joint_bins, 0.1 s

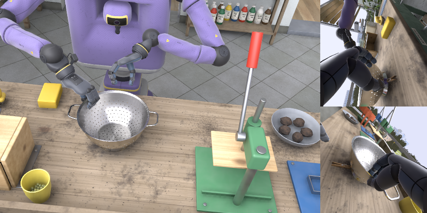R joints 76 32 -78 92 75 -44 -2, 547 -42 114, 10 17 -98, 49 85 20, 6, tips 17 29 105, 26 51 106, 7 51 106. L joints 46 38 -70 138 7 -67 13, 403 56 106, 62 2 -78, -35 90 -26, 50, tips 17 -7 106, 26 -73 107, 7 -73 107. Torso joints 376. Camera 1351 192 894, -73 1 -69, -6 99 8

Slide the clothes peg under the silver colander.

128 128 128 128 128 128 128 91 128 127 128 128 130 128 128 129 128 129 127 129 131 129 124 128 155 128 128 128 128 128 128 128 128 128 128
